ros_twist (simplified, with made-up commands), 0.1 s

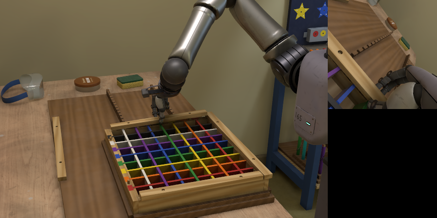R 426 -280 84, 0 1 -100, 3 -100 -1, 17, tips 13 25 105, 20 55 105, 5 54 105, -8 29 52. Base. Camera 759 869 636, -26 -88 -40, -96 29 0

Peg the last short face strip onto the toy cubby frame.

twist: {linear: {x: 0.012, y: 0.010, z: 0.004}, angular: {x: 0.00, y: 0.01, z: -0.04}}
gripper: {position: 0.002}
thumb: {thumb_x: 0.000, thumb_y: 0.000, thumb_z: 0.000}
index: {index_x: 0.000, index_y: 0.000, index_z: 0.000}
middle: {middle_x: 0.000, middle_y: 0.000, middle_z: 0.000}
ring: {ring_x: 0.000, ring_y: 0.000, ring_z: 0.000}
cmd_vel: {linear: {x: 0.000, y: 0.000}, angular: {z: 0.00}}
